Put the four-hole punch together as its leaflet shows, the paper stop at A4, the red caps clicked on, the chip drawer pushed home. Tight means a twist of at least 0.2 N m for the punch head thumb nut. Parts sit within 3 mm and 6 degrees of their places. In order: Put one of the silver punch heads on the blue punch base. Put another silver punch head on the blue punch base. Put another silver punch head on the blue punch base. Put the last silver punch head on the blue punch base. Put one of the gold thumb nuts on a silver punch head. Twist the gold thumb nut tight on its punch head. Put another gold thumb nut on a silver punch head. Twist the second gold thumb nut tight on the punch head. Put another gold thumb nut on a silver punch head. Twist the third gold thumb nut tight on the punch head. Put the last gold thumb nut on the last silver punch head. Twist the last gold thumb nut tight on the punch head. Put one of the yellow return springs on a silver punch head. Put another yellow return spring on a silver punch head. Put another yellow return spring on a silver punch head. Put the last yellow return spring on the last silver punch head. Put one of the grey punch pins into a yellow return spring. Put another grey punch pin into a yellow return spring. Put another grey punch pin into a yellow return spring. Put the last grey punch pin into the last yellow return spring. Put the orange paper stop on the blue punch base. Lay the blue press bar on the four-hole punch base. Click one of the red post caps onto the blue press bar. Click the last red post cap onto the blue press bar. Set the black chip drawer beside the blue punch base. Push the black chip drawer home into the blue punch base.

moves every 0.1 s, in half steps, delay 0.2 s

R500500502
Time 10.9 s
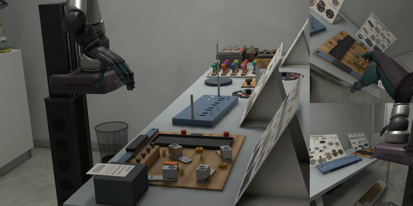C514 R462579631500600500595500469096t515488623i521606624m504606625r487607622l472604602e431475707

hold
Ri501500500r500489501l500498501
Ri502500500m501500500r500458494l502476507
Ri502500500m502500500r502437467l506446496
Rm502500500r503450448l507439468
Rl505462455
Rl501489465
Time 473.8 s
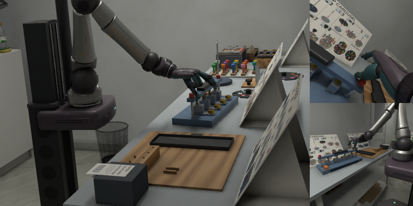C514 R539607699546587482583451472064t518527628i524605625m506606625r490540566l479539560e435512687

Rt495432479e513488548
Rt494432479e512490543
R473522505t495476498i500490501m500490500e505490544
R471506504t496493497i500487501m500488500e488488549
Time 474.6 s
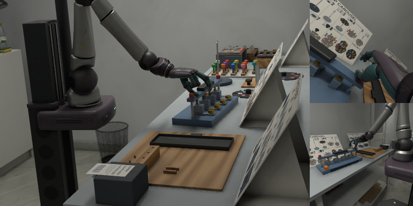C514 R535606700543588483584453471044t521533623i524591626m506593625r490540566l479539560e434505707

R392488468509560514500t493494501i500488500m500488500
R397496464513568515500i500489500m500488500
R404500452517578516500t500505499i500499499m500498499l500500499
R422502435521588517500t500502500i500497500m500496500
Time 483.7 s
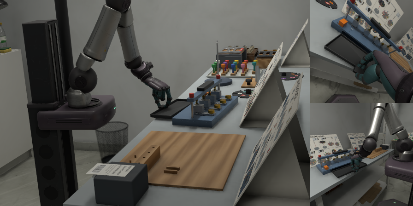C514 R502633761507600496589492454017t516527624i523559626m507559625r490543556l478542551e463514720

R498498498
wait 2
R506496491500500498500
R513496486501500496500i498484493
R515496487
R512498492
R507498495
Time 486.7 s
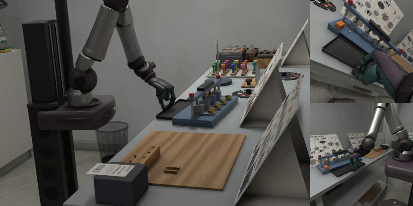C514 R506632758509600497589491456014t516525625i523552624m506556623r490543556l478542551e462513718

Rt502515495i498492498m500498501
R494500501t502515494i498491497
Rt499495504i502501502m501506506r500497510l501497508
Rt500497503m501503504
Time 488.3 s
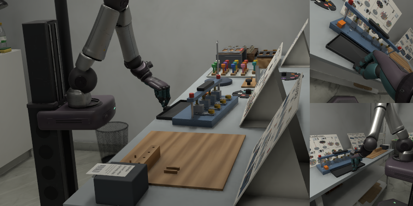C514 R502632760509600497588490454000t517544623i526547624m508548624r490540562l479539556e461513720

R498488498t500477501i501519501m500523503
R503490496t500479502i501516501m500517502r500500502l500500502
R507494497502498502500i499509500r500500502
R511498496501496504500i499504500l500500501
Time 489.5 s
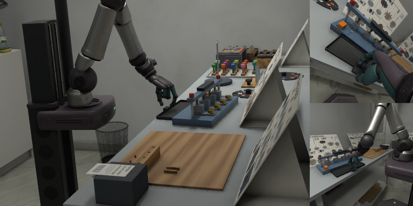C514 R506631760503600498591496458035t515522624i524571626m506572626r490540566l479539559e459512717

R496500497
R496508497
R496518497502500500500
R496524499
R496524499
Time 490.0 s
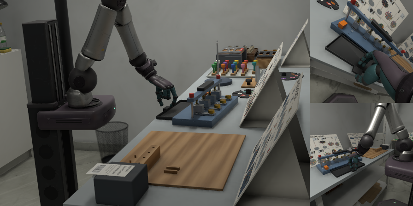C514 R505631759503600498591496458034t515522624i524571626m506571626r490540566l479539559e459512717

hold
R498508498
Rm501500500
hold
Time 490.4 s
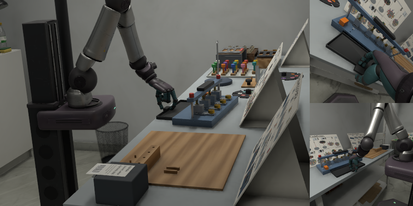C514 R505635760503600499591497458034t515522624i524571626m506571625r490540566l479539559e463514717

Ri500501500
Rm500501500
Rt500505500i500495500m500495500
Ri500496500m500496500
Rt500505500i500495500m500496500
Rt500504500i500494500m500495500
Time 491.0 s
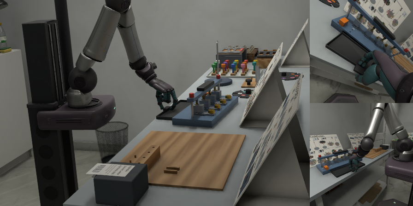C514 R505635759504600499591496458030t515524624i524570625m506569625r490540566l479539559e464514717

Rt500504500
Rt500499500i500494500m500495500
Ri500493499m499500500
Ri500492499
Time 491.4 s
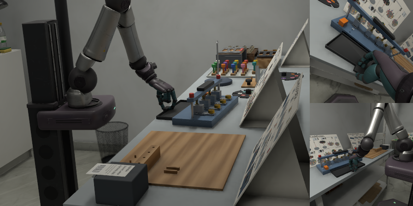C514 R506635759504600499591496458023t515528625i524567626m507564625r490540566l479539559e463514717

Ri500493499m500501500
Ri499493500
Rt500506499i499496499m500497499
Rt501518495i498492497m500492497r500501498l500500498
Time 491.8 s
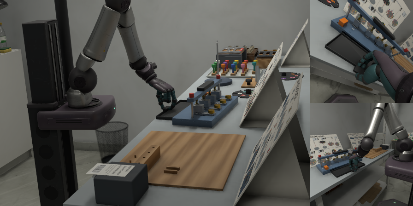C514 R506634759504600499591496458022t515526624i525562626m506564625r490540566l479539559e463514717

Rt503528490i497486494m499488494r500500497l501500497
Rt503529489i497484494m499488494r500500497
R494504499m499487494r500500497l501501497
R492502500r500500497
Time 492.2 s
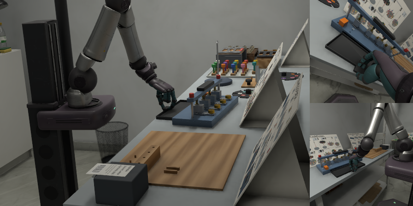C514 R506635760504600499591496458018t515529624i524562625m506562624r490540563l479539557e463514717

R489500502r500500497l500500498
R487498501498502500500r500500497l500500498
R487496501498502498500
R487496501497504495500m500488495r500501497l500501498
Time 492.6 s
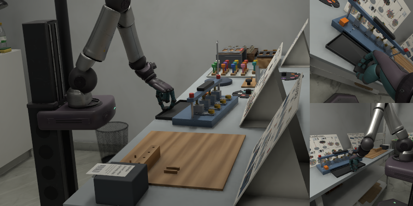C514 R505635760503600499591496458017t515529624i523562625m505562624r490540560l479540554e463514718

R489494502499504496500
R489494502497504495500
R492494500499504496500i498484494m500487494r500501499l500501499
R494494501
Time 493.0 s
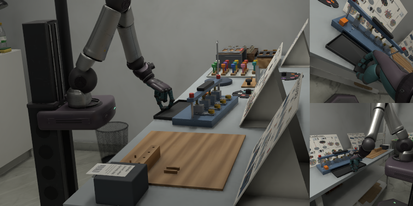C514 R503634760505600497590494456017t515530624i523562626m505562625r490541557l479541552e463514719

hold
R496496499r499501499
hold
hold
R498498500498502498500
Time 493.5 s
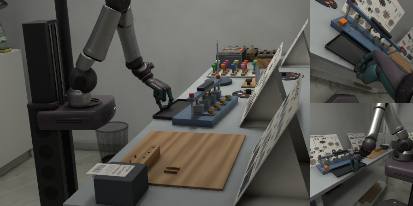C514 R502634761507600497589493455017t515530624i524562626m506562625r490542556l478542551e463514720

R500496500
R500494500498504498500
R500494500498504498500
R500494498
R503496496
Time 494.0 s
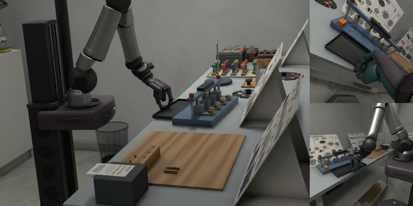C514 R503633761507600496588492454017t515530624i524562626m506562625r490542556l478542551e463514721

hold
hold
R500498498
hold
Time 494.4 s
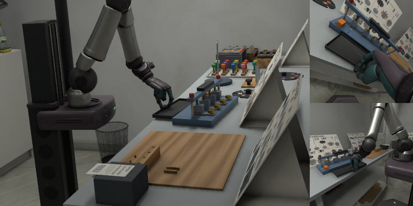C514 R503633761508600496588491453017t515530624i524562626m506562625r490542556l478542551e464514721

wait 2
R498498498500500500500
R500498498
hold
R503496496
R503496496
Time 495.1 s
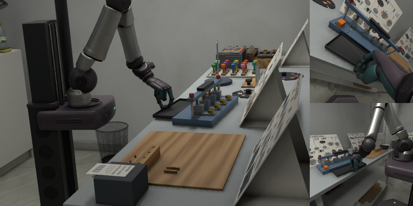C514 R503633760508600496588491453017t515530624i524562626m506562625r490542556l478542551e464514721

R505496495500500500500
R507498495
R507498495
hold
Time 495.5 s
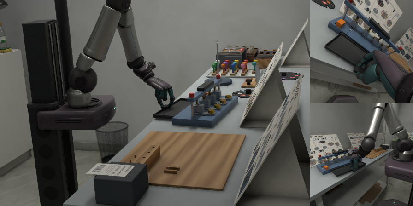C514 R504633760507600496588491453017t515530624i524562626m506562625r490542556l478542551e463514720

hold
hold
R494498499
R491498502
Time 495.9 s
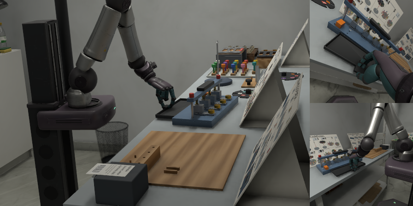C514 R505633760507600496588492453017t514530624i524561626m506562625r490542556l478542551e464514720

R489498502
R491500502
hold
hold
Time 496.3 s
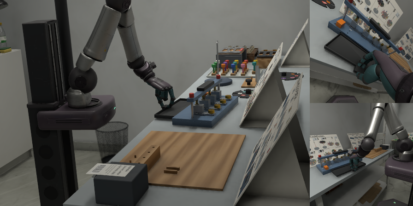C514 R504633760507600496588492453017t514530624i524562626m506562625r490542556l478542551e464514720

hold
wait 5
Rt505527490m499486493r500501500
hold
R498498498
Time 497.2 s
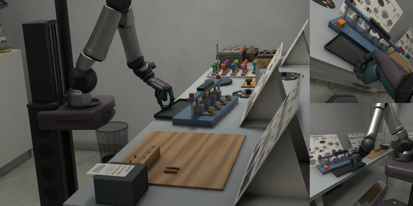C514 R504633760507600496588492453017t514530624i524562626m506562625r490542556l478542551e464514720

R500498498
R503498496
R505498495
R505498495
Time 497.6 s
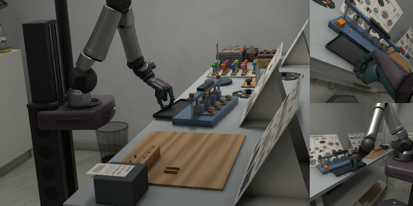C514 R504633760507600496588492453017t515530624i524562626m505562625r490543556l478542551e464514720

R505498495
hold
hold
hold
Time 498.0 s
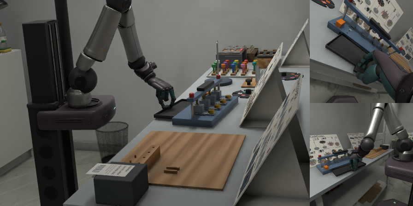C514 R505633759507600496588492453017t515530624i524562626m505562625r490543556l478542551e464514720

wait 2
R498498500502502500500
R498496500504500501500t503527490m500487494
R500496500
R502496498502498498500
R505498497500496498500
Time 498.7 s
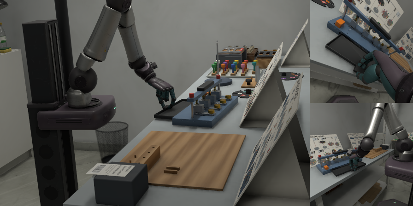C514 R506633760507600497588492452017t515530624i524562626m505562625r490543556l478542551e464514720

R505498495
R506498493500496500500
R504496491500496500500
R504496493
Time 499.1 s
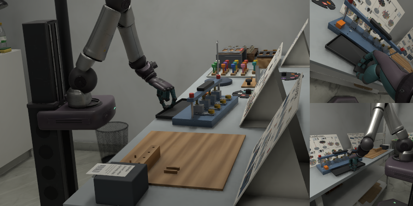C514 R506633759507600497588493454017t515530624i524562626m506562625r490543556l478542551e463514719

hold
hold
hold
hold
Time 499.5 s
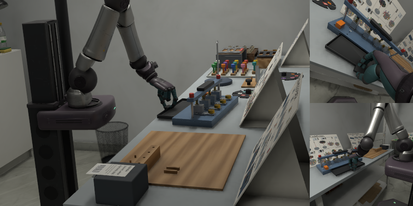C514 R507633758507600498589493456017t515530624i524562626m506562625r490543556l478542551e462513718

R501500496498498498500
R503500495
R508500491
R511498488500498500500
R515498487500496500500
R517498487
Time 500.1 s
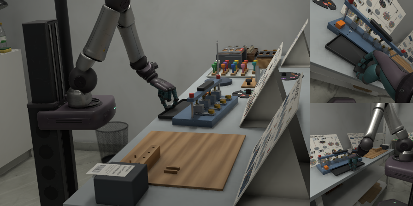C514 R508633758507600497590492456017t515530624i524562626m506562625r490543556l478542551e463514718

R519498488
R519498488
R519496488
R518496490
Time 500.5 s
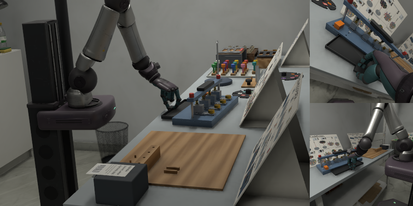C514 R511633756507600497590492458017t515530624i524562626m506562625r490543556l478542551e463514716

R516498491
R512498492
R507498493
hold
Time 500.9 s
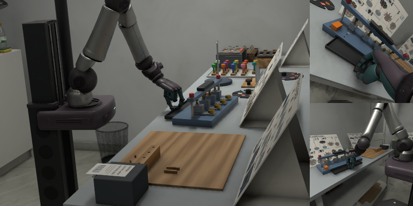C514 R514633754507600497590492458017t515530624i524562626m506562625r490543556l478542551e463514715

hold
hold
hold
hold
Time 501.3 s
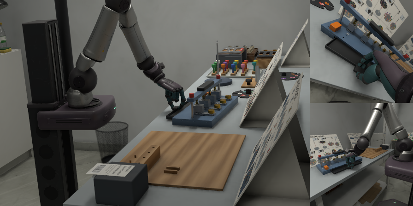C514 R516633754507600497590492458017t515530624i524562626m506562625r490543556l478542551e463514715

hold
Rt501514496i499491497m500493497
Rt501500500i500499500m500499500
Rt500498500i500502500m500502500
Rt500497500i500504500m500504500
Rt500495500i500509500m500507500r500499502l500499501
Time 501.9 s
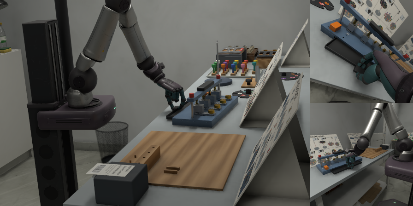C514 R516633754507600497590492458020t515528624i524562626m506563625r490543556l478542551e463514715

Rt500495500r500500504l500498504
Rt500498500i499504499r500499504l500499503
Rr500497504l501499506
Rr500498504
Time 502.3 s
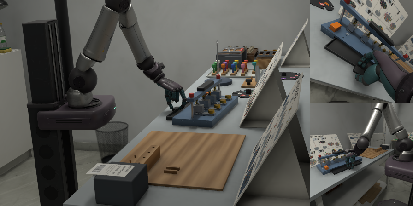C514 R516633754507600497590492458033t515523624i524571626m506569625r490542559l478540554e463514715

Rr500498504l501499504
R496498499497500493500r500500502
R492498500490500480500r500500502
R487496501483500464500
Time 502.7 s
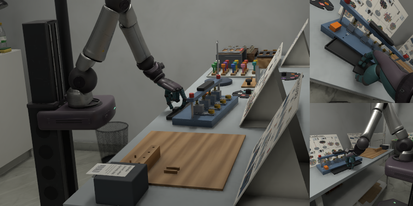C514 R516633754507600497590492458032t515523624i523570625m506570625r490540564l479539559e463514715

R485494505476500448500
R487492505473500441500
R493492503472500439500
R507494497478500448500e569564580
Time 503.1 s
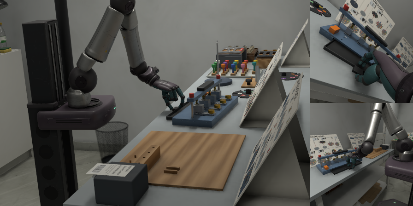C514 R515633754527595487586470460032t515523624i523570625m506570625r490540565l479539559e467516721

R518496491485500466500
R528498485
R534498483
R539500477t501506500
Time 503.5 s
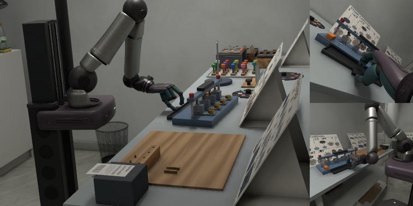C514 R517631753551583476575444465035t514520624i523570625m506570625r490540565l479539559e478525734

R546502475t502511500i500500501
R549506471t503517500
R551510470t504523499
R547512471t504531499
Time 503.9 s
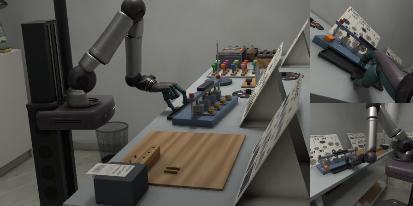C514 R520630752551583477575444466050t513505624i523571625m506570625r490540565l479539559e478525732

R541516472t505538498
Rt504526496
hold
R503496496t502512497
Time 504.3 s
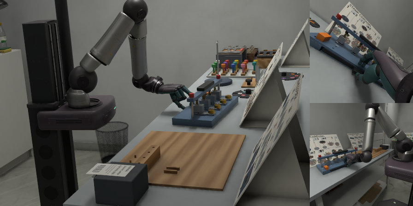C514 R527632748550583476575444465028t515528624i523570626m506570625r490540565l479539559e479525729

Rt502510497
R502496498500500498500t501505498i500504499m500504500
R493492503t501492500i500514499m500514500
R480482508502500500500t501488500i500513500
